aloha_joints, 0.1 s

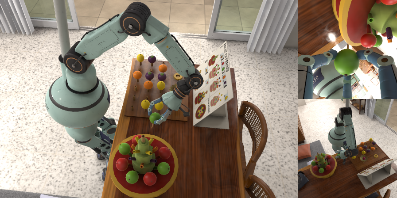R joints 36 36 96 -27 78 145, 240 -337 982, -70 -10 -71, -69 -16 71, 43, tips 0 -31 146, 25 14 146, -25 14 146. Torso joints 291. Base. Camera -29 -1016 1997, 21 60 -77, 95 -32 1
[0.628, 0.632, 1.684, -0.466, 1.357, 2.539, 0.30, 0.000, -0.031, 0.146, 0.025, 0.014, 0.146, -0.025, 0.014, 0.146, 0.291, 0.000, 0.000, 0.000]

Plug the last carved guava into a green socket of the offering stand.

[0.676, 0.718, 1.570, -0.587, 1.414, 2.556, 0.20, 0.000, -0.014, 0.140, 0.003, 0.002, 0.136, -0.003, 0.002, 0.135, 0.291, 0.000, 0.000, 0.000]
